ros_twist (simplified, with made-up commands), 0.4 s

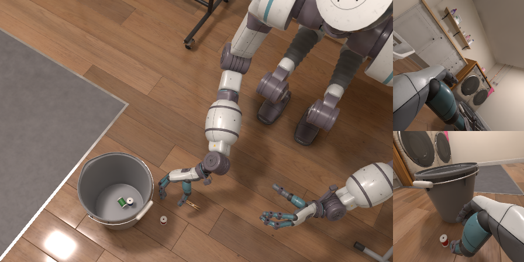R 706 -241 115, 62 8 -78, 13 -99 0, 54, tips 21 21 153, 30 95 154, 6 95 154. L 587 105 348, 12 -99 0, -95 -12 -30, 119, tips 21 13 152, 30 -130 154, 6 -130 154. Camera 1238 42 1913, -42 -18 -89, -52 85 8

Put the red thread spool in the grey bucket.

right_twist: {linear: {x: 0.026, y: -0.004, z: -0.058}, angular: {x: 0.00, y: 0.00, z: 0.00}}
right_gripper: {position: 0.054}
right_thumb: {thumb_x: 0.000, thumb_y: 0.000, thumb_z: 0.000}
right_index: {index_x: 0.000, index_y: 0.000, index_z: 0.000}
right_middle: {middle_x: 0.000, middle_y: 0.000, middle_z: 0.000}
left_twist: {linear: {x: 0.000, y: 0.000, z: 0.000}, angular: {x: 0.00, y: 0.00, z: 0.00}}
left_gripper: {position: 0.119}
left_thumb: {thumb_x: 0.000, thumb_y: 0.000, thumb_z: 0.000}
left_index: {index_x: 0.000, index_y: 0.000, index_z: 0.000}
left_middle: {middle_x: 0.000, middle_y: 0.000, middle_z: 0.000}
